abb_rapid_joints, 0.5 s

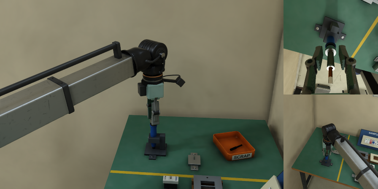R joints 40 97 194 194 0 -97 -153, 692 -545 932, 0 0 -100, -93 -38 0, 34. Torso joints 573. Camera -247 -640 1459, 90 13 -42, 13 -99 -3
MoveAbsJ [40.3,96.5,193.8,194.2,-0.2,-96.7,-152.6], vmax, fine, tool0;
g_MoveTo 33.6;
Set_torso [573.4];

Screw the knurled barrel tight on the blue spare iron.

MoveAbsJ [40.4,96.5,193.7,194.1,0.0,-96.6,-167.5], vmax, fine, tool0;
